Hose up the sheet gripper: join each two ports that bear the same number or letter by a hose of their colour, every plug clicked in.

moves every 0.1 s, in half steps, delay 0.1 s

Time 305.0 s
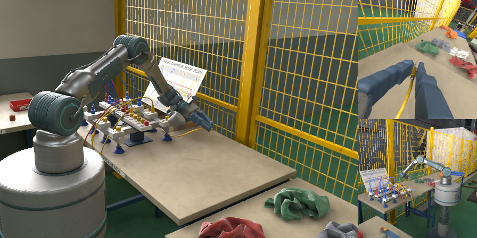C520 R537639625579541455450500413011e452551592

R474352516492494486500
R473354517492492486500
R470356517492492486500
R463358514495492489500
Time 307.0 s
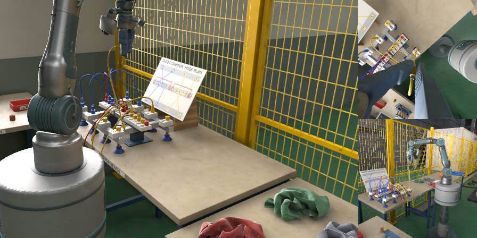C520 R440565632498600502461501408011e414493541

R390462508529490548500
R435474505521494529500
R474488501
hold
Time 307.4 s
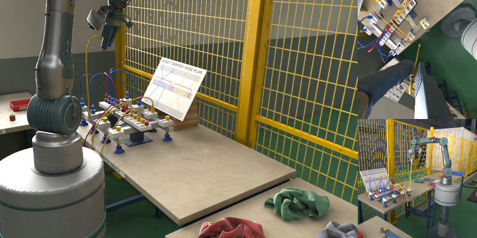C520 R418558634467593518466507406011e411490532

R502500499500502503500
hold
hold
hold
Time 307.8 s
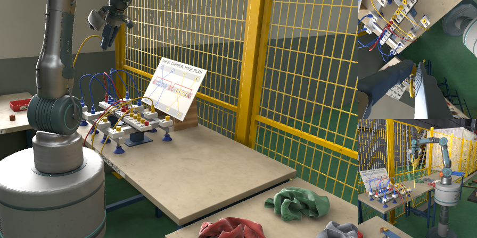C520 R418558634465592519465506406011e411490532

R498498497
hold
hold
R470516475492500513500
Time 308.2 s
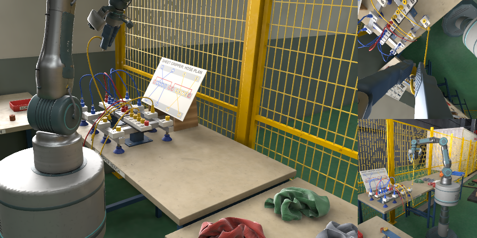C520 R418558634465592519465506406011e411490532

R442542458484502526500
R442578458480502527500
R470602475480500520500
R521604505487500509500
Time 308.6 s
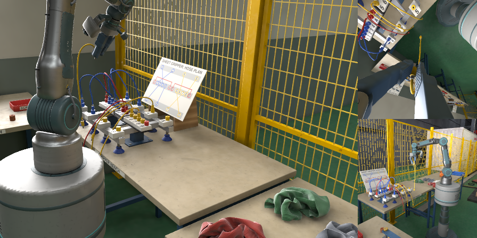C520 R409569628453588510464492407011e411490532

R571586530494500499500
R605554543501502492500
R617534549506502488500
R621524556509500491500
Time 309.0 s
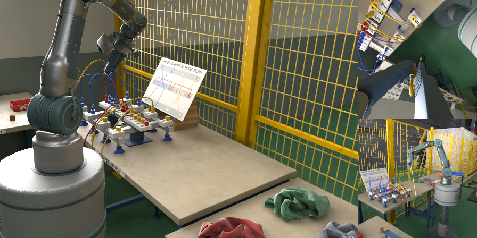C520 R421585634452587506465487407011e419495546

R618526561506498495500
R613532569504496499500
R607538571504496502500
R603546571505496504500
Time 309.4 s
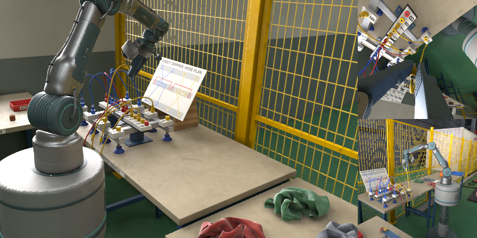C520 R447592648454588509466491406011e431505560

R599556569505496504500
R591568565504498499500
R588578560
R582586556505504494500
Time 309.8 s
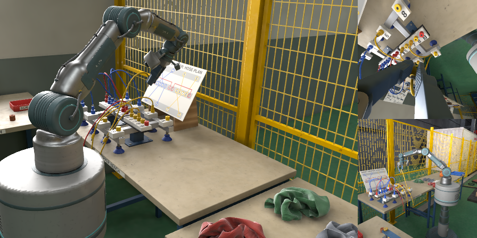C520 R464603661451587509469492405011e446524577

R579596552504506492500
R567604545
R556608541
R541598530
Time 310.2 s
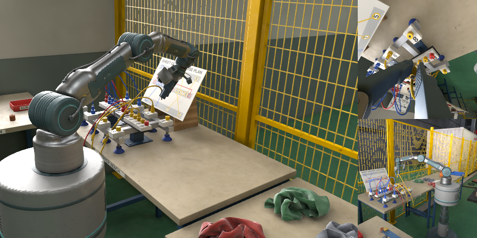C520 R481625673454588511467494406011e457548587

R530582521
R517556510
R511538502
R505516496
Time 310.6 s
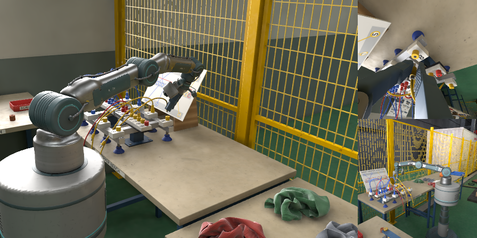C520 R487641678455589511466495406011e462572592

hold
hold
hold
hold
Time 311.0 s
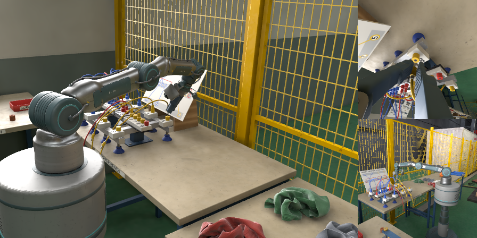C520 R488643678455589511466495406011e463576593

hold
R494496492
hold
hold
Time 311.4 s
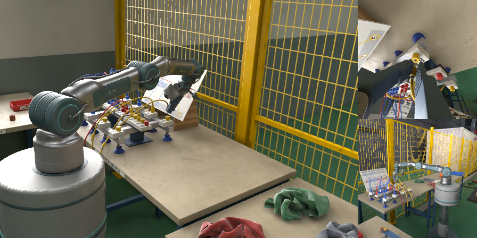C520 R488643678455589511466495406011e463576593

hold
hold
R497506492
R497514492
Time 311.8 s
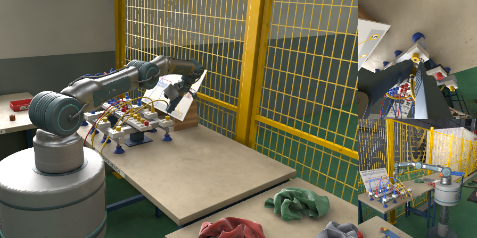C520 R488643678455589511466495406011e463575593

R498516494
R498512494
R498508494
R495506494
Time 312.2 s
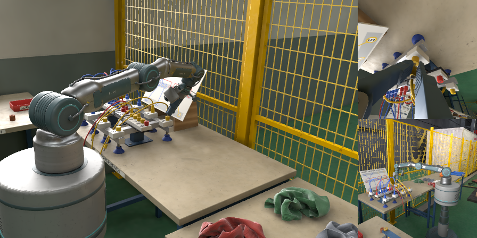C520 R488646678455588511466495406011e463577593

R496508495
R498512494
hold
hold
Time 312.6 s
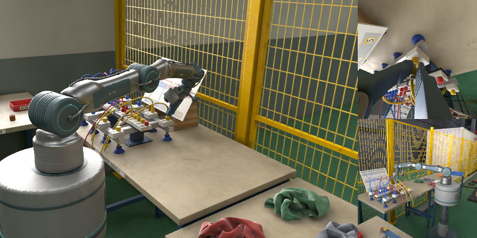C520 R488647678455588512466495406011e463578593

hold
hold
R495506494
R495512494
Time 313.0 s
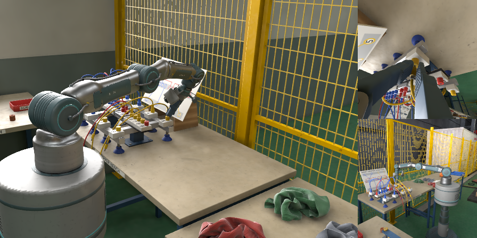C520 R488648678455588511466495406011e463579593

R496516495
R496522495
R496526495
R496530495
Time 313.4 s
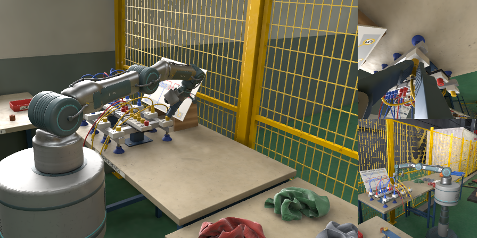C520 R488649678454588512466496406010e464580593

hold
hold
hold
R495520494
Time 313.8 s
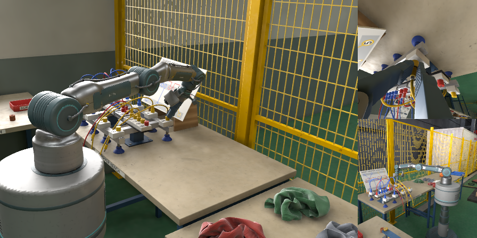C520 R488650678454588513466496406010e464582593

R495512494
R495502494
R495496494
R495492494
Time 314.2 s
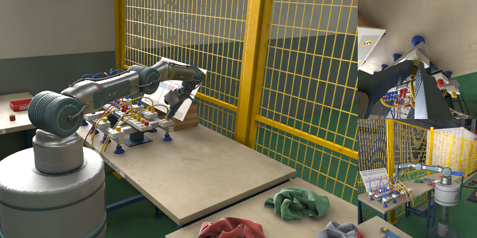C520 R488650678455588512466495406010e464580593

R495490494
hold
hold
R495490494501500502510
